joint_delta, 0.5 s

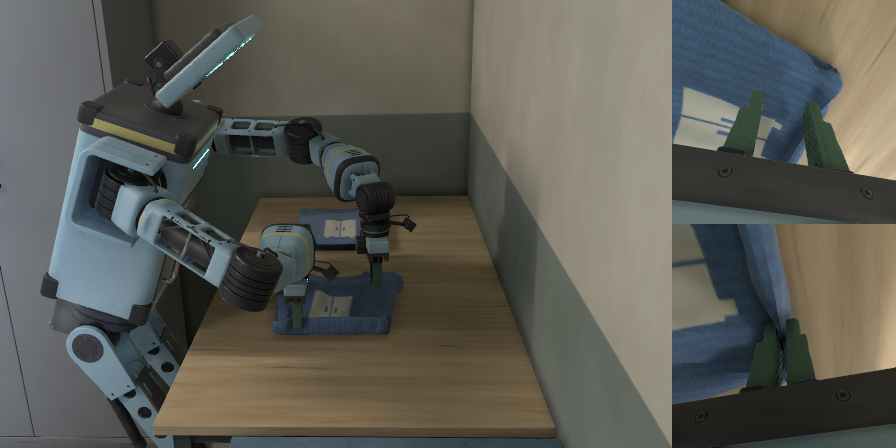R joints 88 34 -93 118 67 -85 85, 365 -114 35, -1 0 -100, 0 -100 0, 6. L joints 112 -6 -110 56 103 -74 -113, 548 -56 109, 0 -2 -100, 12 -99 1, 35. Torso joints 457. Base. Camera 529 -1630 831, -4 94 -34, 100 3 -3

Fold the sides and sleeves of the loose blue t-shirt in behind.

R498499498497499501499497 L527593484573510513585505 T501 B500500500
